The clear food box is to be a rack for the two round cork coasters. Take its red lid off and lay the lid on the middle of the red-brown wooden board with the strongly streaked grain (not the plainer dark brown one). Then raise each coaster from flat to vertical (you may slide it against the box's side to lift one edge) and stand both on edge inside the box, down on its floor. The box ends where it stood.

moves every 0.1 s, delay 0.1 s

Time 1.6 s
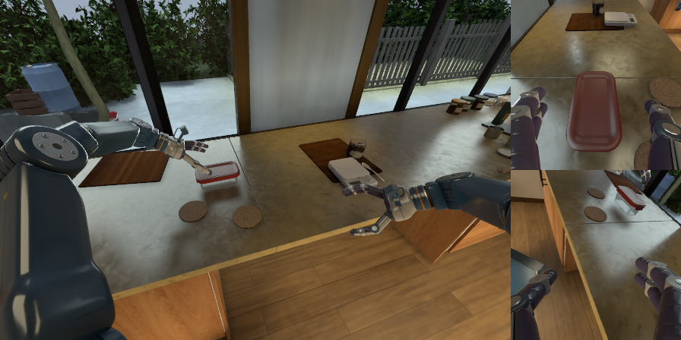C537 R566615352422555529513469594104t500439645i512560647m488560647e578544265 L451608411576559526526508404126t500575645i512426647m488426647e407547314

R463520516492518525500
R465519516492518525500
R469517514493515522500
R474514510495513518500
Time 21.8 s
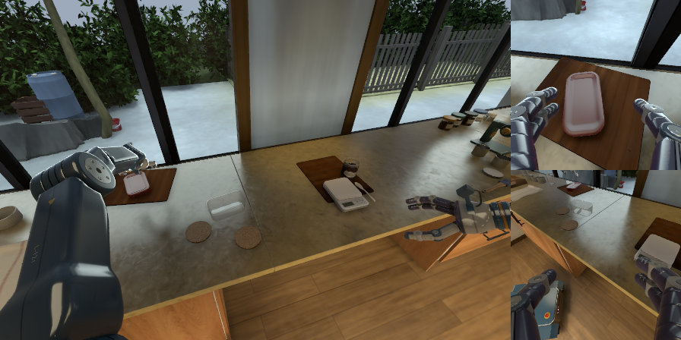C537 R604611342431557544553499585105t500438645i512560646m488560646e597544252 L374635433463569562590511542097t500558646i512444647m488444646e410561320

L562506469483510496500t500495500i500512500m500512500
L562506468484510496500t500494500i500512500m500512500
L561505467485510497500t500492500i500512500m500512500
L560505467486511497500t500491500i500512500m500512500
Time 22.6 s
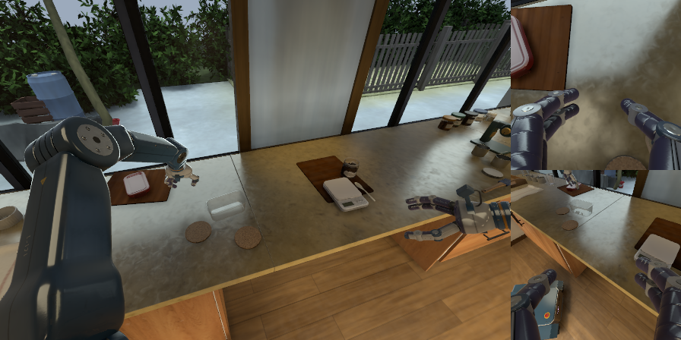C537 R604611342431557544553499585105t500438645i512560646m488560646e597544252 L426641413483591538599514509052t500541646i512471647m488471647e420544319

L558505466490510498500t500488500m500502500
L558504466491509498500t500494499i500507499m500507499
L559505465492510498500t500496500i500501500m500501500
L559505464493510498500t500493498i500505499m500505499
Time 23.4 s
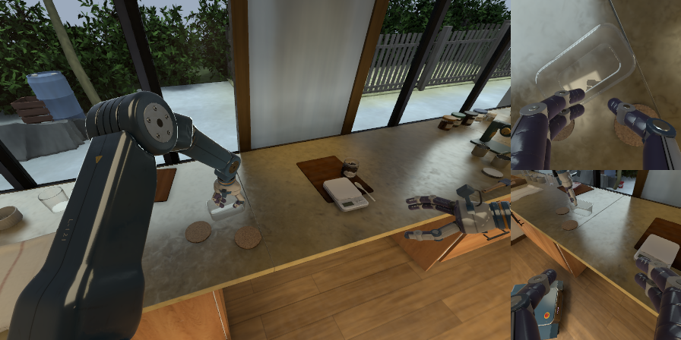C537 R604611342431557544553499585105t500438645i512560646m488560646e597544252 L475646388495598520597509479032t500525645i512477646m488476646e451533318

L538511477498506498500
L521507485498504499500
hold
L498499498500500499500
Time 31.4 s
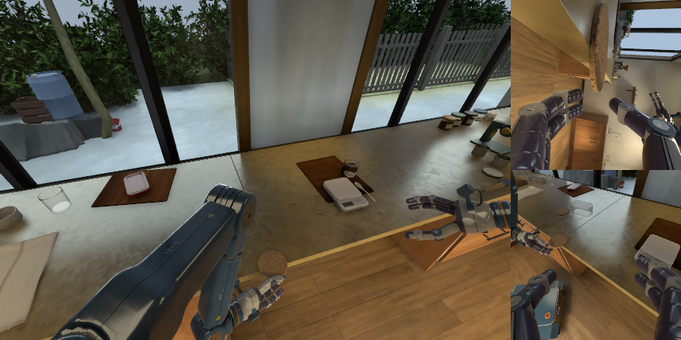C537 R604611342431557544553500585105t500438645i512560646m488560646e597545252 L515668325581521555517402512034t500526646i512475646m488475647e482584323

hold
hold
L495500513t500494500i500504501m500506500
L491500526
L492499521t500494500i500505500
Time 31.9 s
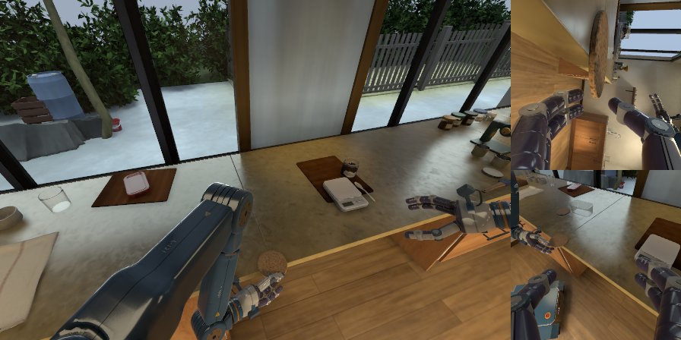C537 R604611342430557544553500585105t500438645i512560646m488560646e597545252 L514668329581521555517402512030t500524646i512477647m488478647e479584325

L495499508t500494500i500506500m500506500
Lt500494500i500506500m500506500
Lt500494500i500506500m500506500
Lt500494500i500506500m500506500
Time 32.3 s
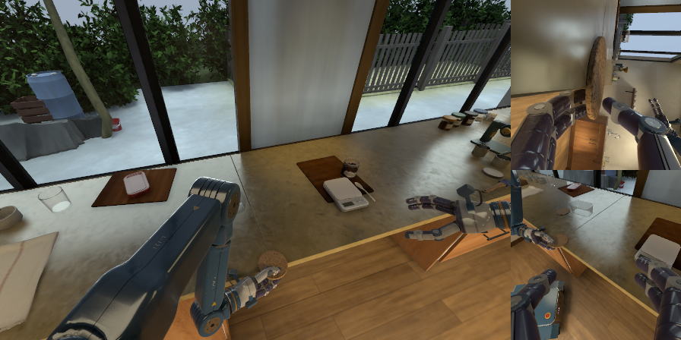C537 R604611342431557544553500585105t500438645i512560646m488560646e597545252 L513668333581521555517402512016t500516646i512483647m488484647e473581327

Lt500494500i500506500m500506500
Lt500494500i500506500m500506500
Lt500494500i500506500m500506500
Lt500499499i500506499m500501499
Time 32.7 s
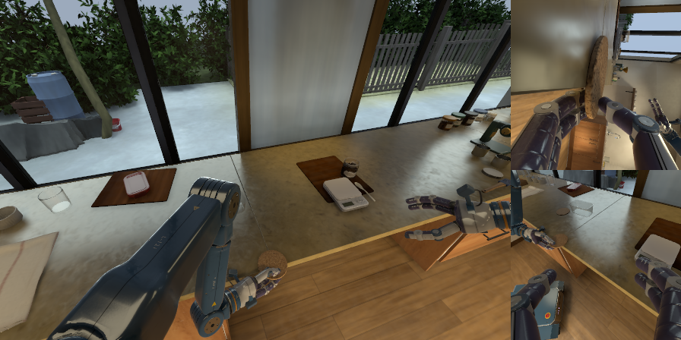C537 R604611342431557544553500585105t500438645i512560646m488560646e597545252 L513668333581521555517402512004t500511646i512490647m488490648e473581327

Lt500496498i500502499m500504498
Lt500492496i500504497m500506497
Lt500488495i500506497m500508497
L499497498t500488495i500508497m500509497
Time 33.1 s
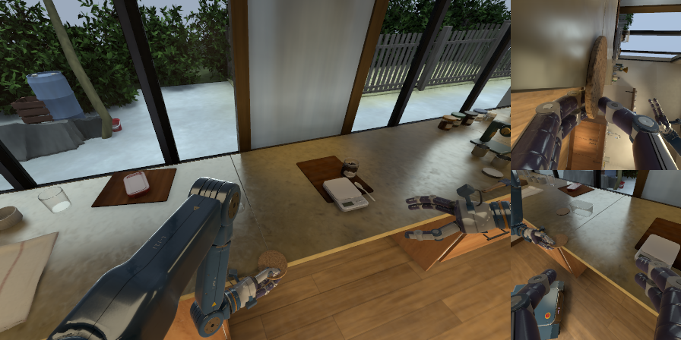C537 R604611342431557544553500585105t500438645i512560646m488560646e597545252 L513668333581521555517402512003t500510646i512491647m488490647e473581327

L499483499498500499500
L497468503495500497500
L492459515487501491500
L487460526479501486500
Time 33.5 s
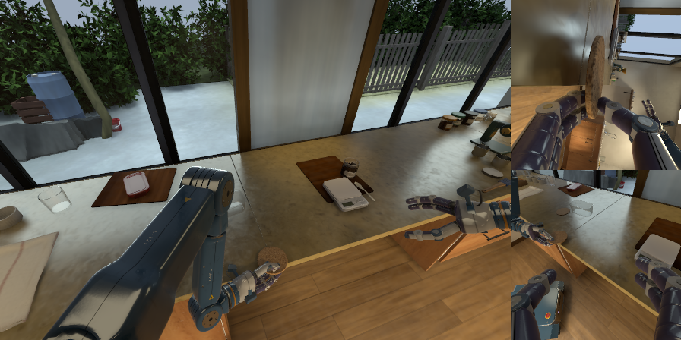C537 R604611342430557544553500585105t500438645i512560646m488560646e597545252 L513660334582521554514402517001t500509646i512491647m488491647e469574328

L480467539475502482500
L475476546474504482500
L471480549475504484500
L471480545476504488500
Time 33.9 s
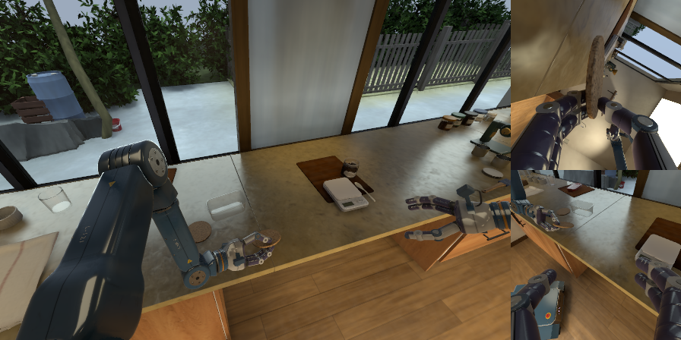C537 R604611342430557544553500585105t500438645i512560646m488560646e598545252 L506647351588517544492414550001t500509646i512491647m488491647e435559328

L471480540478503491500
L471480538479502493500
L471480535479501495500
L471478533479501496500
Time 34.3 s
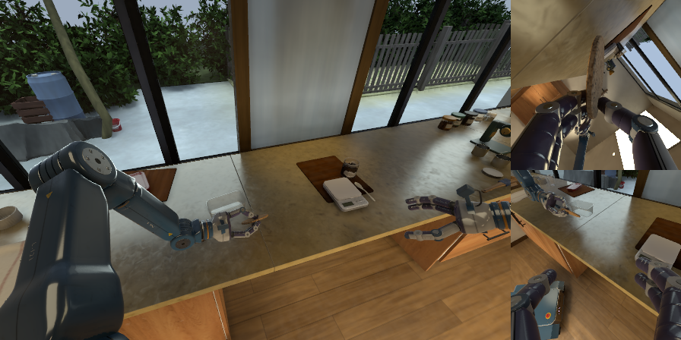C537 R604611342430557544553500585105t500438645i512560646m488560646e597545252 L495639368592517534485435574001t500509646i512491647m488491647e412557320

L471477531479500497500
L470476530479500498500
L469477529479499499500
L467479530478497501500
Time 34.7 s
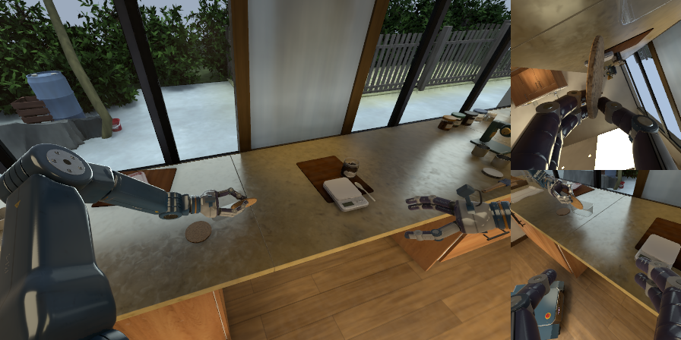C537 R604611342430557544553500585105t500438645i512560646m488560646e597545252 L485631382593523528483459590001t500509646i512491647m488491647e404556315

L465484530477496504500
L462489531475494507500
L460493531473492509500
L460497529473491511500
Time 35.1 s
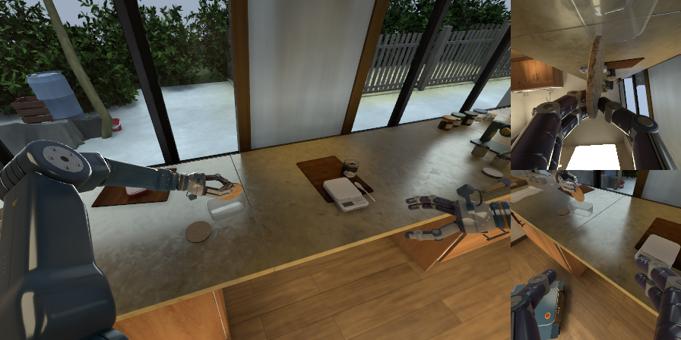C537 R604611342431557544553500585105t500438645i512560646m488560646e597545252 L471626396590537524479489597001t500509646i512491647m488491647e404554315

L467501522477491511500
L475503515482492509500
L485502506490495505500
L492500499
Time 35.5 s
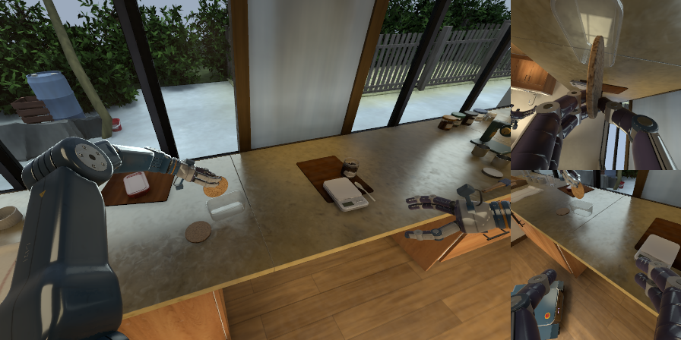C537 R604611342431557544553500585105t500438645i512560646m488560646e597545252 L459628406581555519469514594001t500509646i512491647m488491647e411555319

hold
L496498495500499501500
L497498496
hold
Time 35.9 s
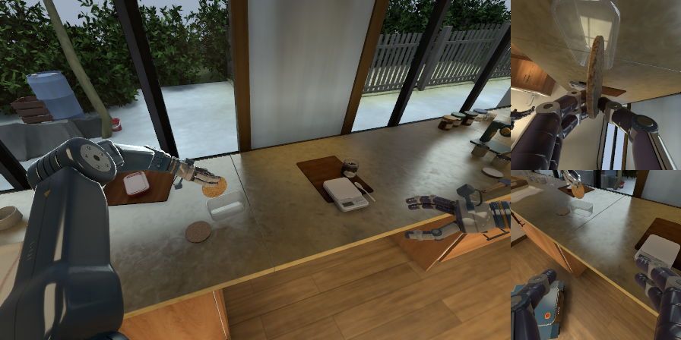C537 R604611342431557544553500585105t500438645i512560646m488560646e597545252 L459628406581556519468515594001t500509646i512491647m488491647e413555320

L498499497
L505507500499500500500
L513516504498501499500
L514527505497501499500
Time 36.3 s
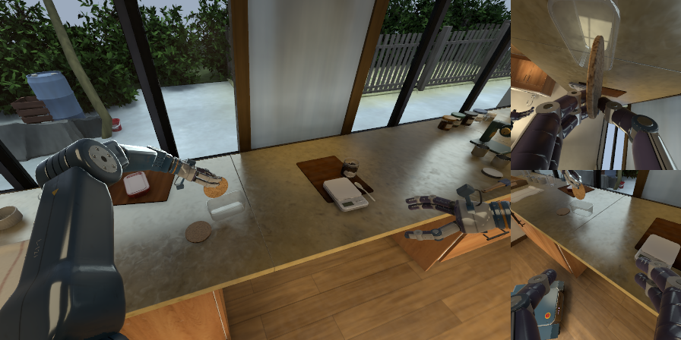C537 R604611342431557544553500585105t500438645i512560646m488560646e597545252 L461630407581556518469516594001t500509646i512491647m488491647e415556322

L510532503
L504528500500500500500
L498519498
L495511497
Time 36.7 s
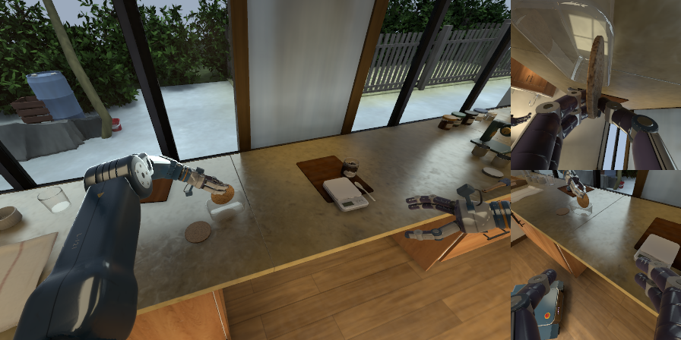C537 R604611342431557544553500585105t500438645i512560646m488560646e597545252 L465643410582555514471518594001t500509646i512491647m488491647e425568327

L495506497500499500500
L498502496
L498501495
L498499494
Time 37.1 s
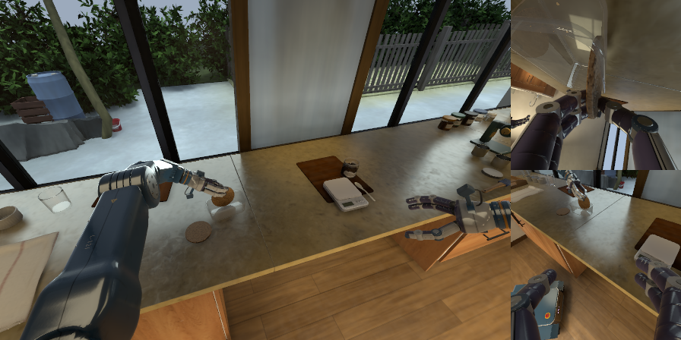C537 R604611342431557544553500585105t500438645i512560646m488560646e597545252 L465647411583555514472519594001t500509646i512491647m488491647e427575329

hold
hold
hold
Lt500492497i500507497m500506498
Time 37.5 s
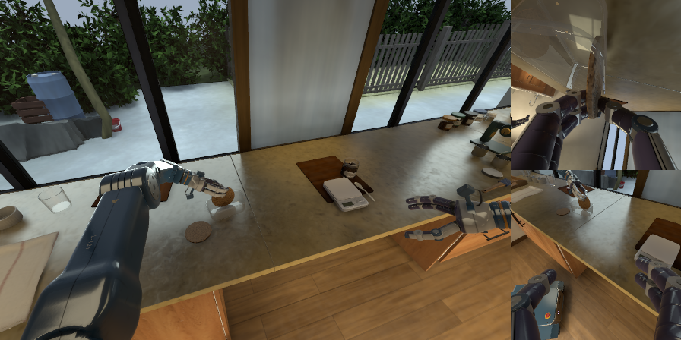C537 R604611342431557544553500585105t500438645i512560646m488560646e597545252 L465647411583555514471519594001t500509646i512491647m488491647e428576329

Lt500497499i500502499m500502499
Lt500501500i500499500m500499500
Lt500503500i500497500m500497500
Lt500505500i500495500m500495500
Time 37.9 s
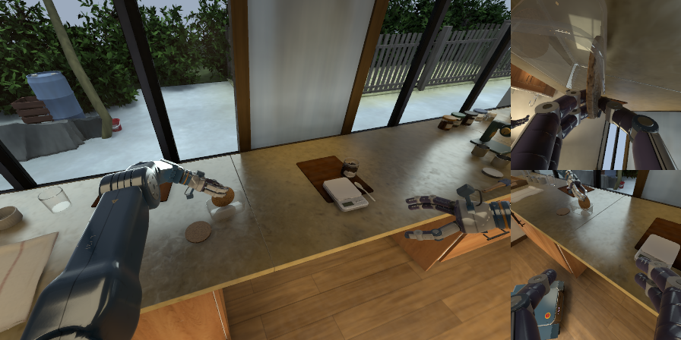C537 R604611342431557544553500585105t500438645i512560646m488560646e597545252 L465647411582555514471519594004t500511646i512490647m488490647e427576329

Lt500517499i500484499m500484499
Lt500514499i500486499m500486499
Li500490500
Lt500503500m500496500
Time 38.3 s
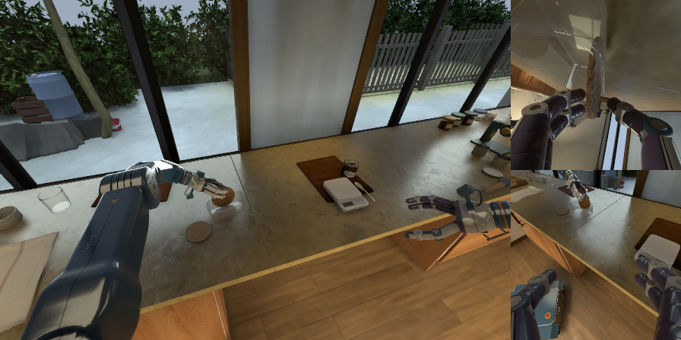C537 R604611342431557544553500585105t500438645i512560646m488560646e597545252 L465647411582555514471519594031t500525646i512477646m488477646e427576329

hold
hold
hold
L498494493
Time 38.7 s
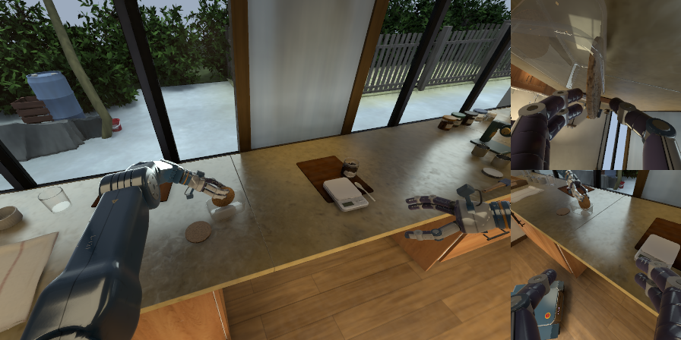C537 R604611342431557544553500585105t500438645i512560646m488560646e597545252 L465647411582555514471519594035t500527646i512475647m488475646e428576329

L497484494
L497473495
L497467494502502502500
L498470491505506504500
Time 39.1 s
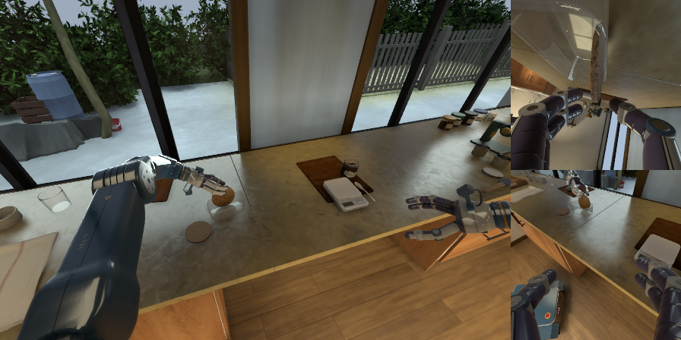C537 R604611342431557544553500585105t500438645i512560646m488560646e597545252 L464640412583555514472518594035t500526646i512475647m488475647e426572328

L500480486510514506500
L502490482514520508500
L503497479516524510500
L504499479517525510500
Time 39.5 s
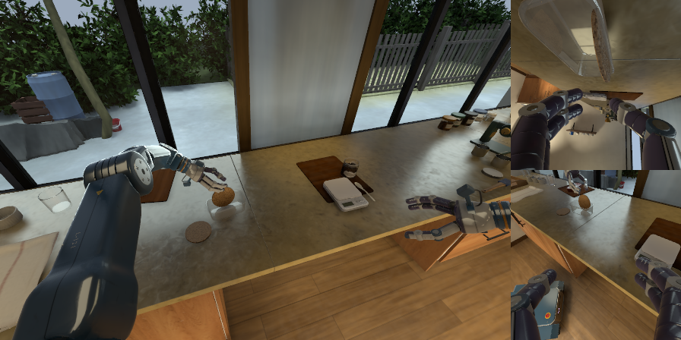C537 R604611342431557544553500585105t500438645i512560646m488560646e597545252 L465634408580560505493501600035t500526646i512475647m488475647e426565328

L503500478516526510500
L502501479515526509500
L502501480515526509500
L502502480515527509500
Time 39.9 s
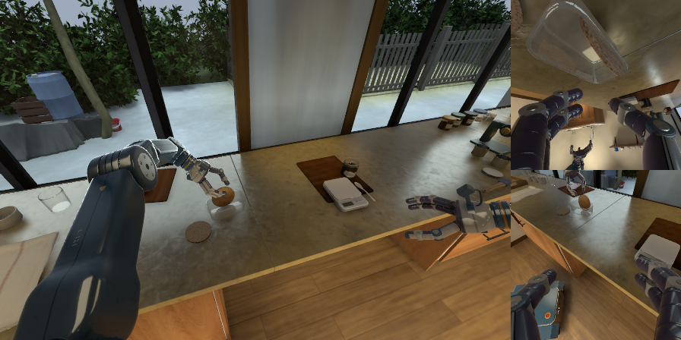C537 R604611342431557544553500585105t500438645i512560646m488560646e597545252 L467636402570571491532480593035t500526646i512475647m488475647e429562328

L502502480514527509500
L502503480513527508500
L502503480512527508500
L502504480511528508500
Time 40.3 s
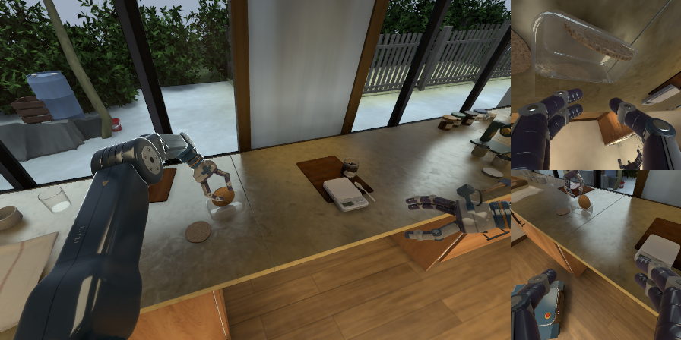C537 R604611342431557544553500585105t500438645i512560646m488560646e597545252 L468637396556581482567468567035t500526646i512475647m488475647e433558328

L501503482511528508500
L501503483511528508500
L501503484511529508500
L501503485510529507500
